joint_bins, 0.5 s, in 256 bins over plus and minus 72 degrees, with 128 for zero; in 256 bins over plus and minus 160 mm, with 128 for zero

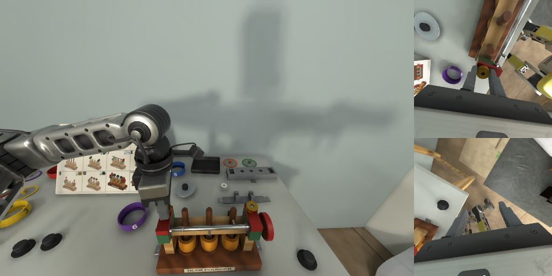R joints 126 88 -120 125 -85 95 66, 319 -359 150, 0 0 -100, -48 -88 0, 69. L joints 88 53 -73 131 -80 103 -166, 319 178 184, 0 0 -100, -91 -42 0, 27. Torso joints 372. Base. Camera 129 24 476, 87 23 -44, 26 -97 0

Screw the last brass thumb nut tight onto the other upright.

128 128 128 128 128 128 128 160 129 128 127 128 128 127 172 96 128 128 128 128
